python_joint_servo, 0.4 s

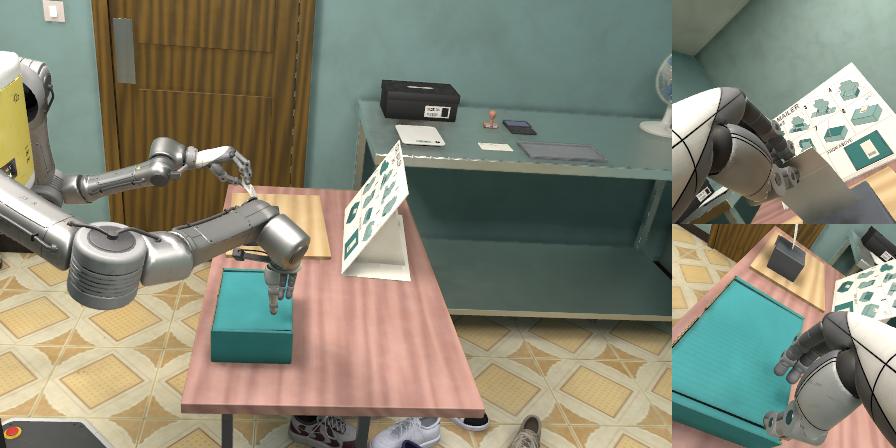R joints 65 44 -67 88 100 -55 -37, 667 -97 150, -5 0 -100, 11 99 0, 40, tips 14 23 134, 25 78 136, 6 79 136, -11 79 131. L joints -11 24 4 122 4 -30 22, 568 437 193, 71 5 -71, -70 -6 -71, 0, tips 17 -43 133, 24 -55 135, 6 -57 135, -12 -54 130. Torso joints 809. Base. Camera 666 -1244 922, 9 89 -45, 99 -6 8
right.servo_j([1.129, 0.775, -1.177, 1.531, 1.753, -0.955, -0.644])
right.gripper.move(0.040)
right.move_thumb(0.014, 0.023, 0.134)
right.move_index(0.025, 0.078, 0.136)
right.move_middle(0.006, 0.079, 0.136)
right.move_ring(-0.011, 0.079, 0.131)
left.servo_j([-0.191, 0.426, 0.073, 2.129, 0.071, -0.526, 0.380])
left.gripper.move(0.000)
left.move_thumb(0.017, -0.043, 0.133)
left.move_index(0.024, -0.055, 0.135)
left.move_middle(0.006, -0.057, 0.135)
left.move_ring(-0.012, -0.054, 0.130)
torso.move(0.809)
base.move(0.000, 0.000, 0.000)

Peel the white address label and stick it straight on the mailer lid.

right.gripper.move(0.039)
right.move_thumb(0.014, 0.023, 0.135)
right.move_index(0.025, 0.078, 0.135)
right.move_middle(0.006, 0.079, 0.135)
right.move_ring(-0.011, 0.079, 0.132)
left.servo_j([-0.184, 0.441, 0.078, 2.151, 0.077, -0.554, 0.389])
left.move_thumb(0.015, -0.049, 0.131)
left.move_index(0.024, -0.050, 0.132)
left.move_middle(0.006, -0.054, 0.133)
left.move_ring(-0.012, -0.054, 0.131)
